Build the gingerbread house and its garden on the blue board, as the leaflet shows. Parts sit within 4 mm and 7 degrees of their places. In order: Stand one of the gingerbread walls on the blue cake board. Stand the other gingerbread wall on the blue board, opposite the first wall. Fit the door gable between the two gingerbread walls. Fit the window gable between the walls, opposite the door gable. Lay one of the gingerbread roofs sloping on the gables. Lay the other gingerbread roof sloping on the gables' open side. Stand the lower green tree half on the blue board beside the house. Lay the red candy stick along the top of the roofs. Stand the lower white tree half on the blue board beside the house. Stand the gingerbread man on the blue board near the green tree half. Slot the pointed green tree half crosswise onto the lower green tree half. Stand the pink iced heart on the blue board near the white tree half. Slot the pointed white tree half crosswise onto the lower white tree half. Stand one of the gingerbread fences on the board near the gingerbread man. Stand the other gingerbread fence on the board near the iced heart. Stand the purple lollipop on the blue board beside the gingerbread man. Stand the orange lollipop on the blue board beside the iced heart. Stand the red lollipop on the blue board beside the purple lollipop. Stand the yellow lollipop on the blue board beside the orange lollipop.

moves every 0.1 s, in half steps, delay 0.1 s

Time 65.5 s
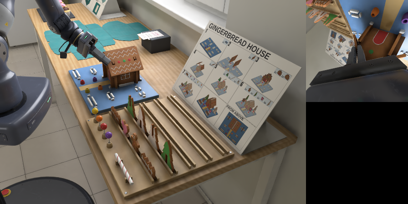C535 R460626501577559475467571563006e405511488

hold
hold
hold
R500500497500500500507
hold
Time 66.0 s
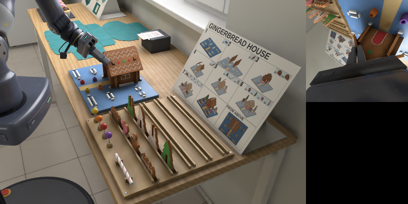C535 R459626501577559475467571563006e405512488

hold
hold
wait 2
R491492502
R481484506
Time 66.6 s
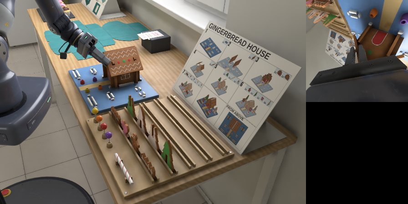C535 R459626501577559474467571563013e405512488

R465474509
R454464511
R458460507504506502500
R475462498508514503509
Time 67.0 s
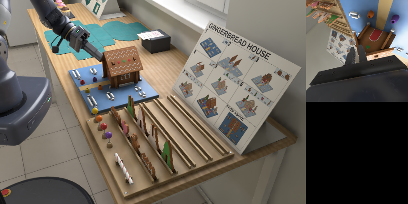C535 R451620504577559474467570563013e399508486

R498468483514522504500
R513472470518530506500
R523478462519532507500
R526482459519532507500
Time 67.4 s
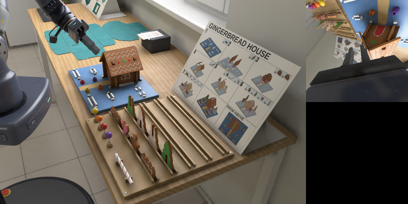C535 R451613500569565468478561576022e398503478

R524488458519532507500
R524494461519532507500
R524500461518532506500
R524504461518532506500
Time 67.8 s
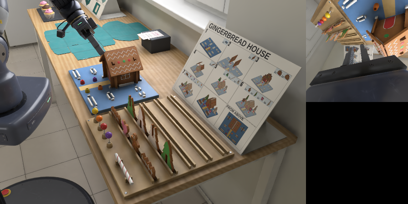C535 R457611491557573463495549587022e402499469

R524508461519530507500
R524508461519530507500
R523510462519532507500
R521514463519532507500
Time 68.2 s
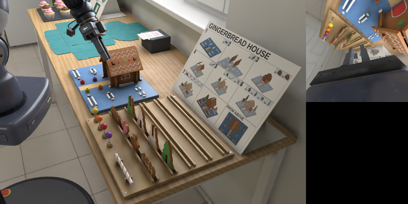C535 R462613483544581462514536592022e407498464

R523516462521532506500
R524516463520530504500
R524516463518532506500
R524518463519532507500
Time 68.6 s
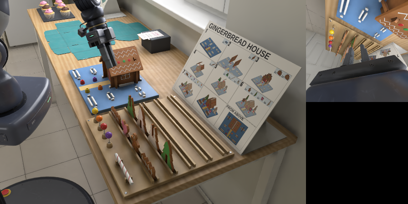C535 R467617475531588465535524591022e411498459

R524518463519532507500
R524518463519530507500
R524518463519530507500
R522518465518532506500
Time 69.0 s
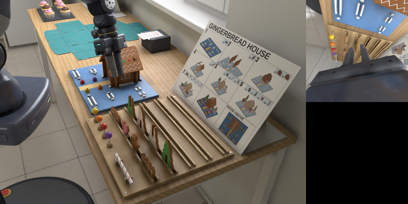C535 R473621468518594473555513583022e418498455

R522516465518532506500
R524516466519530507500
R525514465519530507500
R525514468518532506500
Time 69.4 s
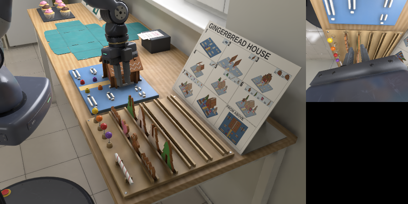C535 R478625460508598484573506568022e424500449

R520512472520532504500
R519510476520530504500
R511508482515524505500
R506506489510518505500
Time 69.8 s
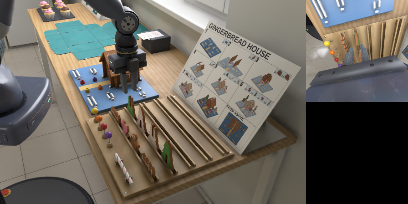C535 R483628455501600497587501550022e430502444

hold
R499502498503502500500
hold
hold
